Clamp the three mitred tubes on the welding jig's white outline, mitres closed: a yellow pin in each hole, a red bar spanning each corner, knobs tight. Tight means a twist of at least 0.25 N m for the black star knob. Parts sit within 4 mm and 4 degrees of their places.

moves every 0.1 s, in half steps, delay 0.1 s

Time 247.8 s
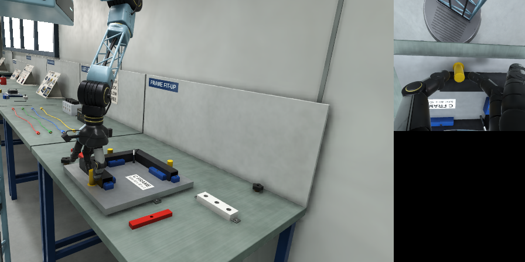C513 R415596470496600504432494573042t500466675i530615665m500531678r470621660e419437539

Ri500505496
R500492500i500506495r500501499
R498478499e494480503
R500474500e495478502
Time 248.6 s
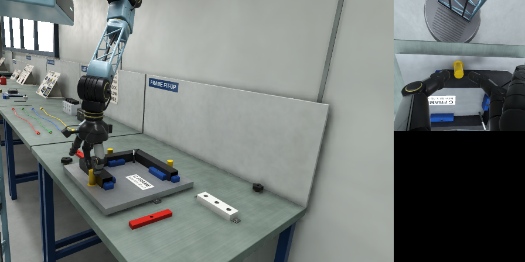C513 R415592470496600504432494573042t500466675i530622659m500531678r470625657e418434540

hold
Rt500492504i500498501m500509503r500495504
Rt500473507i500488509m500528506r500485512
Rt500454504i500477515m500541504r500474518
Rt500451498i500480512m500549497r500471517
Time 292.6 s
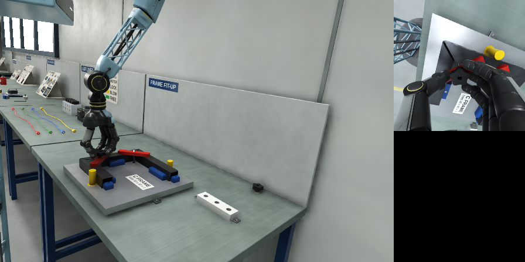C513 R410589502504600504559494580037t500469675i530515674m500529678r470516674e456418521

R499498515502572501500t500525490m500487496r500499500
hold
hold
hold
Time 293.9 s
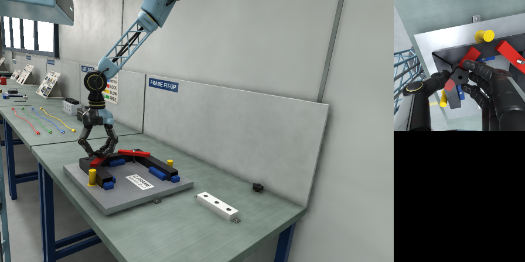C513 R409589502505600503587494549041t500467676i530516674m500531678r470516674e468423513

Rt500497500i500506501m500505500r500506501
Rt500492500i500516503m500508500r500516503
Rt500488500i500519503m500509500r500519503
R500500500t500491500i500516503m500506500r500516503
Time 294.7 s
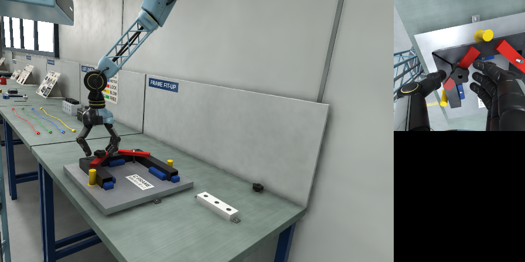C513 R410588502505600503587494549059t500458675i530538678m500540678r470538678e468423512

R521444500500492500500i500502500m500501500
R549430497498484499500
R585434498498474499500e508388468
R613450497498466499500e513396459
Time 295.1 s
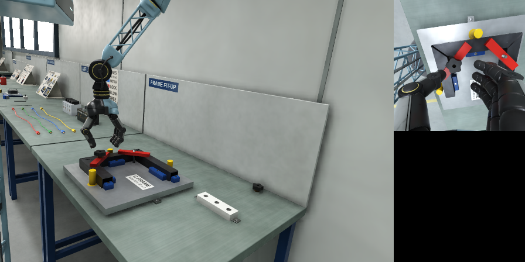C513 R416576502505600503583494556060t500457676i530540678m500541678r470540678e468410511

R629472497498460499500e515414460
R638486497498458499500e509434466
R637496499498458499500e513454468
R638502497498458499500e516470470
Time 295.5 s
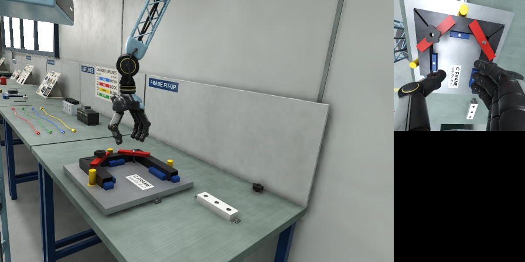C513 R442571501505600504564494577061t500457676i530541678m500541678r470541678e471392503

R636508496498458499500e521484470
R636512496501458498500e526496469
R635516498501460498500e532506465
R635518498499460497500e537514461
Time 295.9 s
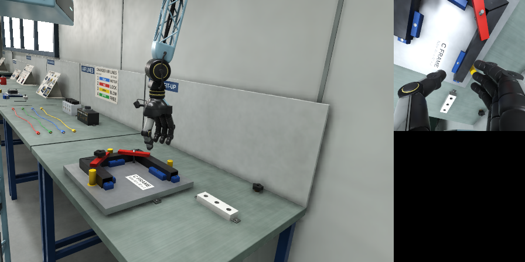C513 R470573500504600505538494592061t500457676i530541678m500541678r470541678e475389496

R635522498499458497500e542522456
R633524497501458498500
R633524497501458498500
R633526497501460498500
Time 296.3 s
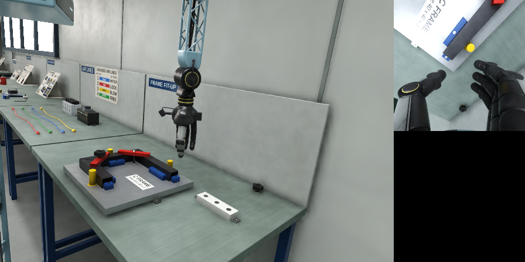C513 R497578500503600505510494599061t500457676i530541678m500541678r470541678e484393487

R633528497501460498500
R633530497501460498500
R632532496502460496500
R631534498502460496500
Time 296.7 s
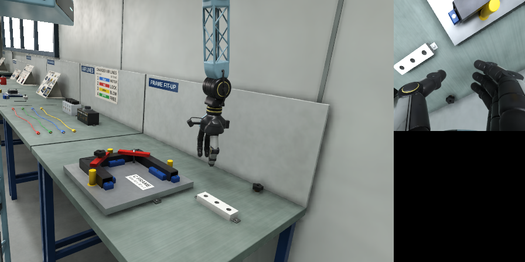C513 R521583499502600506484495599061t500457676i530541678m500541678r470541678e494402475

R631536498502460496500
R632536498502460496500
R626538497504460497500
R619538498503464499500
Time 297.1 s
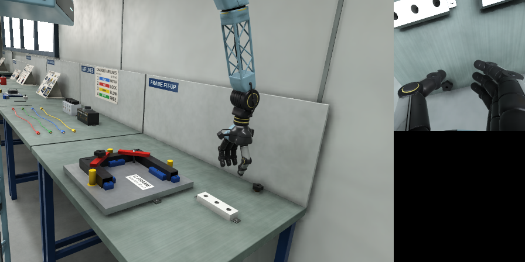C513 R551591498501600507453495588061t500457676i530541678m500541678r470541678e502419462

R600536499501470498500
R574532501502478496500
R544524503502486496500
hold
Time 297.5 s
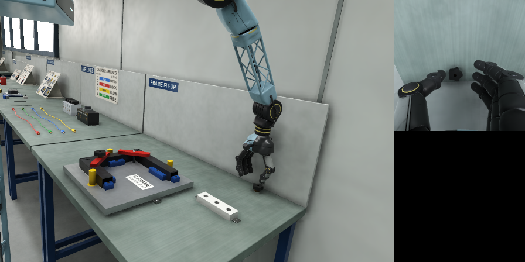C513 R569598497500600507437494577061t500457676i530541678m500541678r470541678e505440453

R504502502
R499500502501500498500
hold
hold
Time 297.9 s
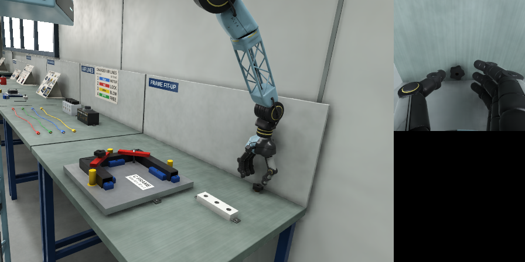C513 R571598498500600508436494576061t500457676i530541678m500541678r470541678e505443452

hold
hold
hold
R505516503
R512532507
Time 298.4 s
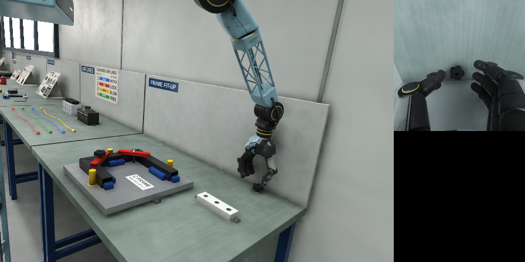C513 R571599498501600508436494576061t500457676i530541678m500541678r470541678e505443452

R515546510
R517544514
R512538511501498498500
R509528509
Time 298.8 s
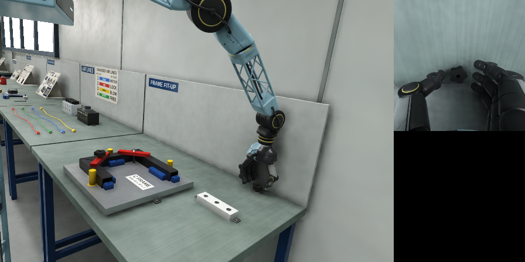C513 R574607500500600508436494576061t500457676i530541678m500541678r470541678e502456454

R505516503
hold
hold
hold
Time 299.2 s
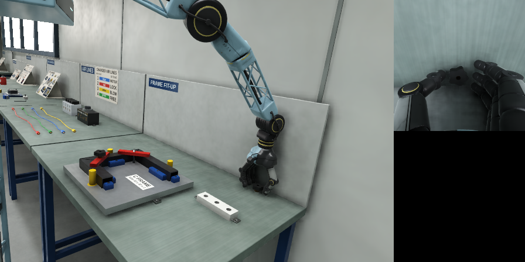C513 R575610501501600508435494576061t500457676i530541678m500541678r470541678e500462455

hold
Rt500504500i500497501m500496500r500497501
Rt500507500i500494501m500493500r500494501
Rt500510500i500490500m500490500r500490500
Rt500512500i500489500m500489500r500489500
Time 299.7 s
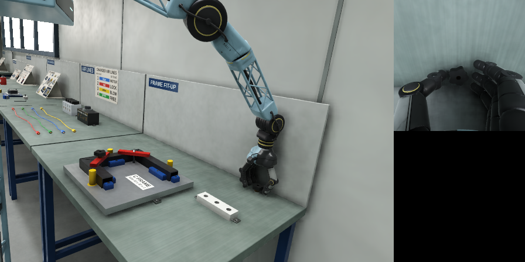C513 R575610500501600508435494576055t500460676i530538678m500538678r470538678e500462454

Rt500511500i500489500m500489500r500489500
Rt500504499i500498500m500498500r500498500
Rt500507497i500498499m500496498r500498499
Rt500512495i500497498m500493497r500497498
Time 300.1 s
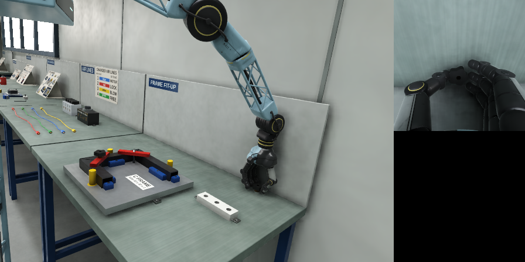C513 R575610500501600508435494576039t500468677i530527678m500531679r470527678e500462454

hold
Rt500512497i500495499m500488498r500495499
Rt500510498m500487497
Rt500509498m500486497
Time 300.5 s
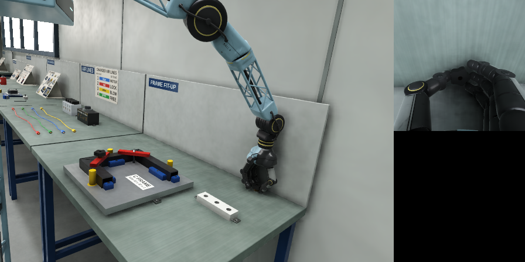C513 R575610500501600508435494576037t500472674i530524677m500533678r470524677e500462454

Ri500498500m500484496r500498500
R497496501t500509498i500498500r500498500
R487482502
R474466506
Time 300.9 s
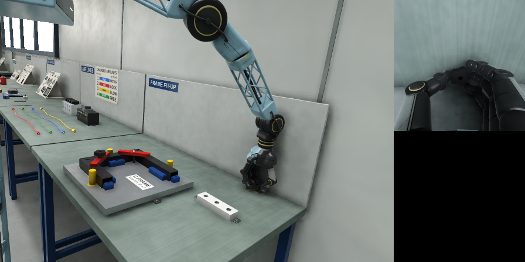C513 R575610501501600508435494576037t500473675i530521676m500533679r470521676e500462454

R449454514
R424454518499500502500t500511497i500499500m500483496r500499500
R404454523
R389456525498500504500
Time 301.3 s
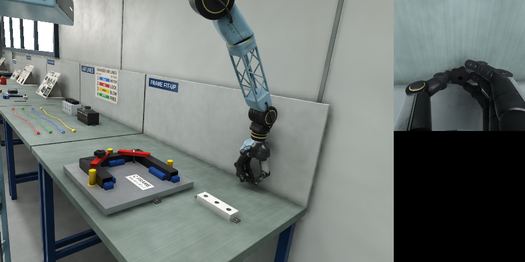C513 R565602503501600508435495576037t500473675i530520676m500533679r470520676e503444456

R380456529
R376460529498500504500
R374464532
R372468531498500504500
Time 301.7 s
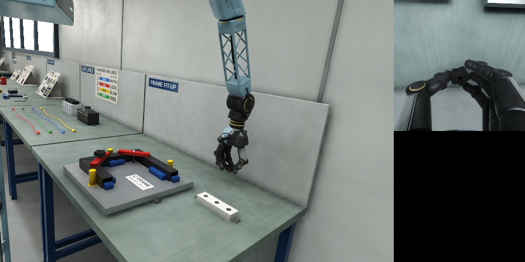C513 R545595508501600508435494576037t500473675i530520676m500533679r470520676e501423465

R375470530
R373472529498500504500
R373472529
R372474531496500503500
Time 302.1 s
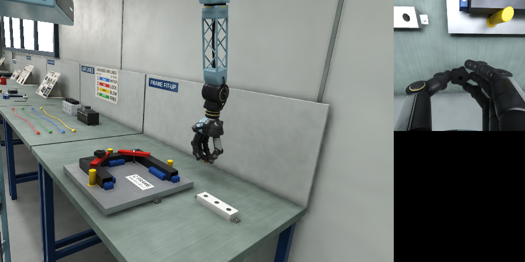C513 R516588515500600507435494576037t500473675i530520676m500533679r470520676e493410479

R374476532
R372480531
R373480529498500504500
R373482529
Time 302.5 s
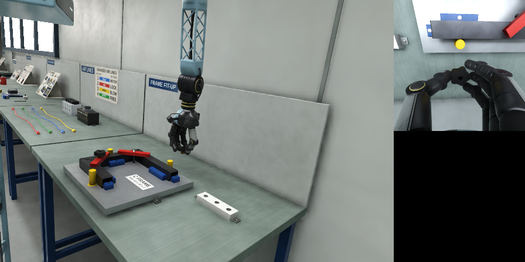C513 R491583522499600506435495576037t500473675i530520676m500533679r470520676e479401496

R373484529
R370488530
R375494530497500501500
R382500530496498503500
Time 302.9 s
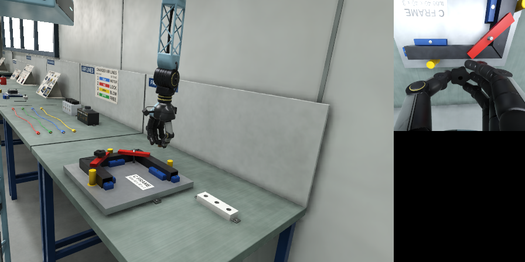C513 R464580528498600506436494576037t500473675i530520676m500533679r470520676e463396511

R405510521
R433518514
R465518506
hold
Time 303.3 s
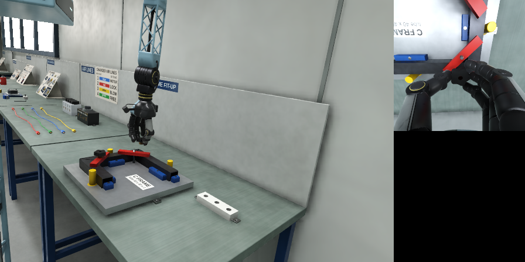C513 R445581533497600504435495576037t500473675i530520676m500533679r470520676e448397523

hold
hold
R500500500
hold
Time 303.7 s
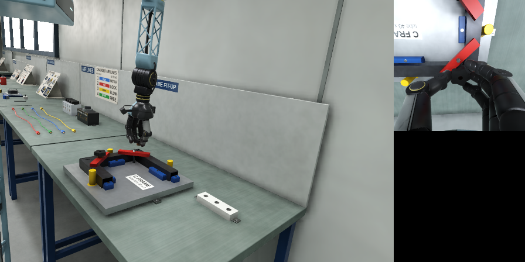C513 R443583533496600504435495576037t500473675i530520676m500533679r470520676e447398524

hold
Rt500510498m500482496
hold
hold
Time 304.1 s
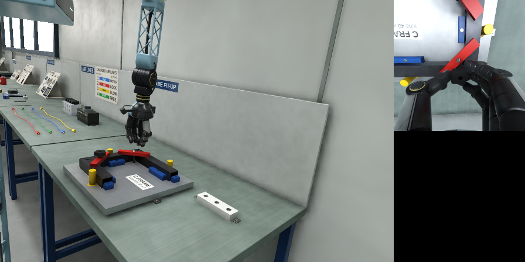C513 R443583533496600504435495576037t500473676i530520676m500533679r470520676e447398524

hold
R490504485
R477508474t500509497m500484496
R476514473m500485496
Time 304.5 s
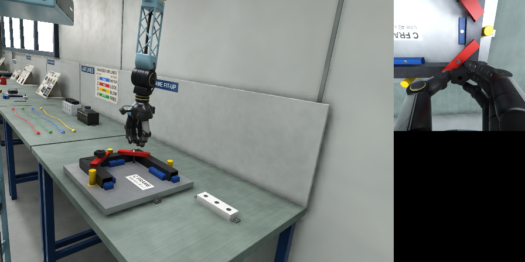C513 R442583531496600504435495576037t500472676i530520676m500533679r470520676e447398524

R484514483t500508497i500501500r500501500e500516504
R494516490m500484495
R499516497
R500512500t500510497i500499500m500483496r500499500
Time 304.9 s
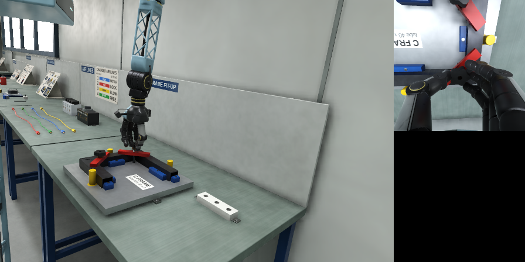C513 R439586528496600504435495576037t500472676i530520676m500532679r470520676e446401525

Rt500511497m500484496
Rt500512497
hold
hold
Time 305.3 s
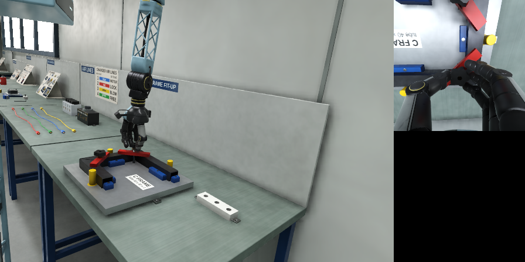C513 R439587528496600504435494576037t500472676i530519676m500532678r470519676e446402525

R496500500
R496496500
R496498500
R498502499
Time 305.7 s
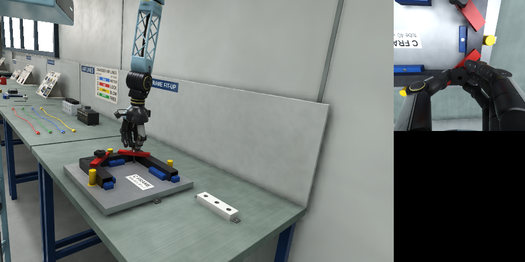C513 R439586528496600504435494576037t500472676i530519676m500532678r470519676e446402525

R498504499
R500506500
hold
hold
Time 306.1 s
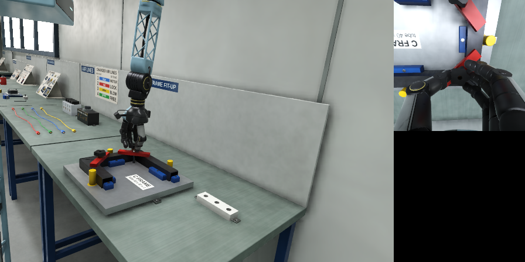C513 R439587528496600504435495576037t500472676i530519676m500532678r470519676e446402526

hold
R498502499500536500500
R498504499500570500500
R498504499500588500500
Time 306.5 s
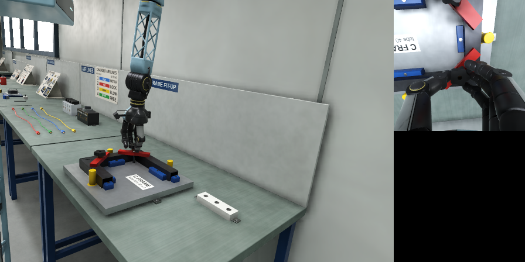C513 R439588528497600504447495585037t500472676i530519676m500532678r470519676e446403526

R496504500501590498500
R496504500501592498500
R495502502500590500500
R495502502502590501500e519506490
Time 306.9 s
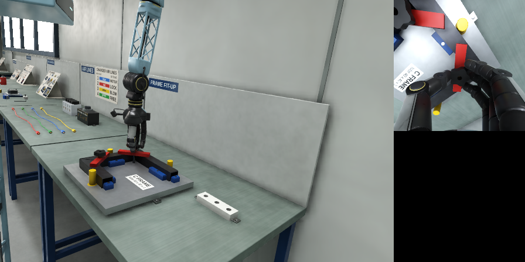C513 R439588529501600506507494600037t500472676i530519676m500532678r470519676e447404525

R495502502500584500500
R495498502500556500500
R496494503
R496492503
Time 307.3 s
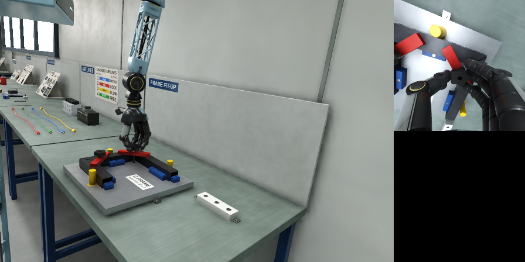C513 R438588529504600505552494585037t500472676i530519676m500533678r470519676e449404524

R496492503
R496492503
Ri500499500m500482496r500499500
hold
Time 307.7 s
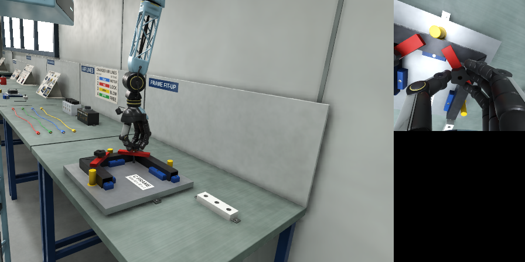C513 R438588528504600505552494585037t500472676i530519676m500533679r470519676e450404524

hold
R499492506t500505499m500491498
R500492509t500501500i500501500m500500499r500501500
R503492511t500500499m500501500
R505494512t500500499i500502500m500502500r500502500
R509494512t500501499i500502500m500503500r500502500
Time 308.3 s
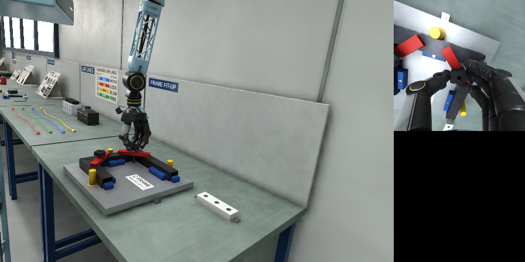C513 R438587529503600505552494585039t500469677i530519676m500532679r470519676e449403524

R509494512t500502499i500502500m500503500r500502500
R509494512t500500499i500506500m500505500r500506500
R508496515t500498498i500512501m500507499r500512501
R496496528t500496497i500516501m500509499r500516501
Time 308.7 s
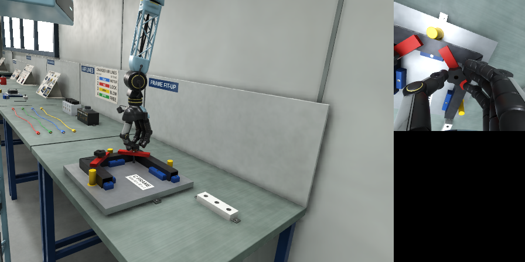C513 R439586531503600505552494585049t500463677i530522676m500536679r470522676e448402524

R483498541t500495497i500515501m500508499r500515501
R485498553i500510501m500505500r500510501
R501498557m500501500
R524498552t500502499m500499500
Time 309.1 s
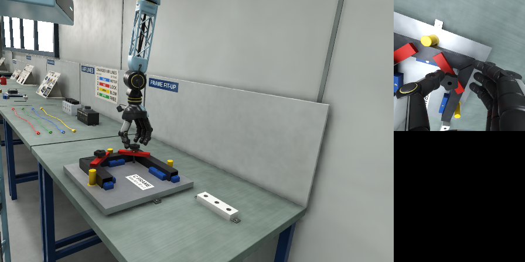C513 R437586537503600505552494585067t500454675i530538678m500545678r470538678e441402528

R541500542t500504500m500498500
R554500522t500505500m500497500
R558500502t500505501m500497500
R554500475t500504501m500497500
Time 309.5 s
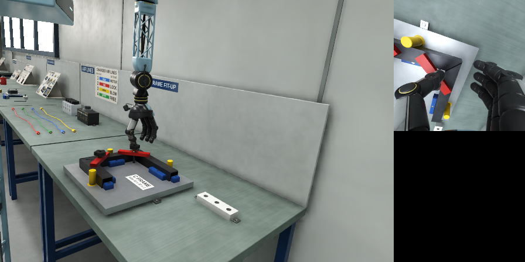C513 R443586546503600505552494585065t500455675i530540678m500543678r470540678e437402530

R542500455
R517500443
R495500443t500498501
R473500449t500496501e537500477
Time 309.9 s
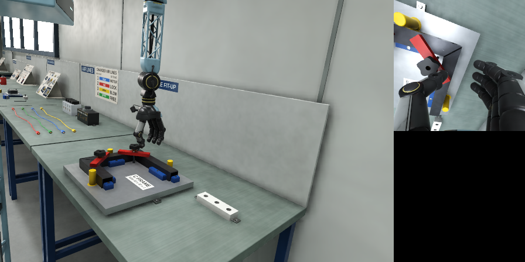C513 R452586539503600505552494585056t500462675i530540678m500541678r470540678e447402525

R456502458t500494501
R442502478t500491501
R430502499t500489501
R437500528t500493501
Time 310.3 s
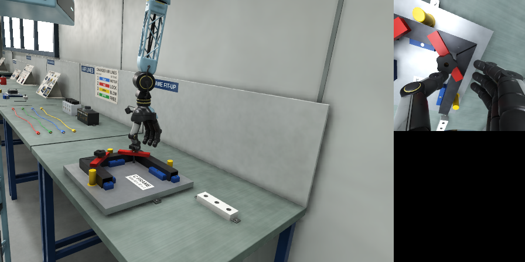C513 R447586531504600505552494585057t500460676i530540678m500541678r470540678e452402522

R456502544t500498500
R482500551t500501500
R501500553
R521498550t500504500
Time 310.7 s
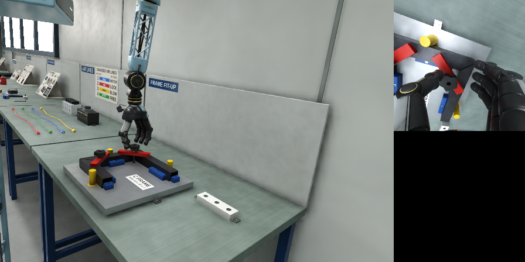C513 R437587538503600505552494585066t500451676i530540678m500541678r470540678e442402528

R536500542t500505500
R554500522t500507499
R561500501t500507499
R555500473
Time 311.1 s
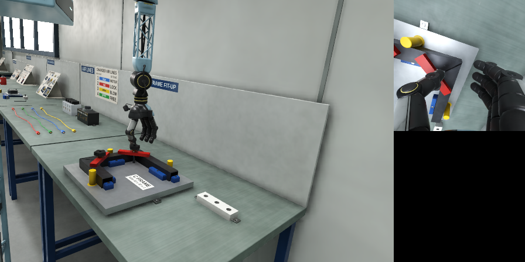C513 R443587546503600505552494585063t500455676i530540678m500541678r470540678e437402530

R541500454t500503500
R515500442
R493500442t500497500
R469502447
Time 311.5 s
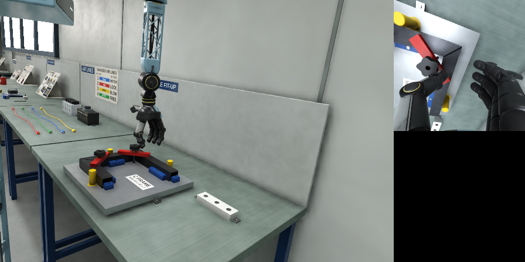C513 R452586539504600505552494585054t500463675i530540678m500541678r470540678e447402525

R454502459t500492501
R441502480t500491501
R434502501t500490501
R438500526t500494501
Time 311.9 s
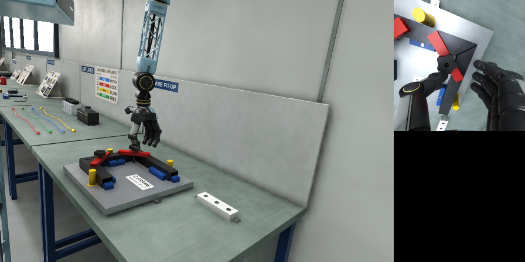C513 R447587531504600505552494585058t500459675i530540678m500541678r470540678e451402522

R457500543
R479500552t500501500
R500500555t500503500
R521500550t500505500
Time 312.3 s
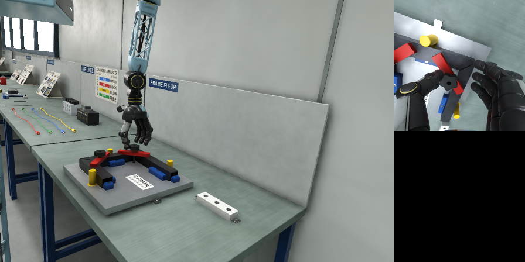C513 R437587538503600505552494585066t500451676i530540678m500541678r470540678e442402528

R536500542t500506500
R552500521t500506499
R557500503t500506499
R542500493
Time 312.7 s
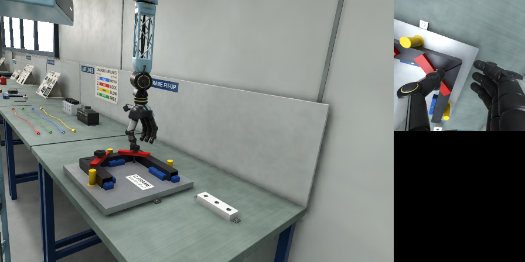C513 R443587546503600505552494585062t500455676i530540678m500541678r470540678e437403530

Rt500503500
Rt500501500
Rt500499500
Rt500498500
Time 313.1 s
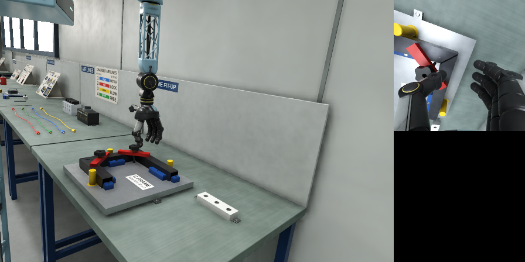C513 R449587545503600505552494585058t500459676i530540678m500541678r470540678e440403529

R508500489
R519500469
R520500450
R505500439t500496501
